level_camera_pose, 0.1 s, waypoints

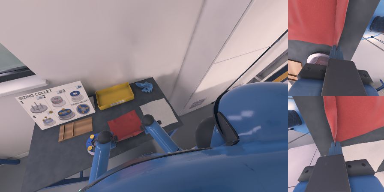R 14 808 258, -4 100 8, -38 -9 92, 2. L -218 807 164, -4 100 8, 38 9 -92, 2. Base. Camera 848, 0 81 58, 100 0 0
R503702314496600508462491592002 L445702291496600508538509408002 B500500500

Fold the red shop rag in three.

R504704312496600507462492592002 L446704288497600507538508408000
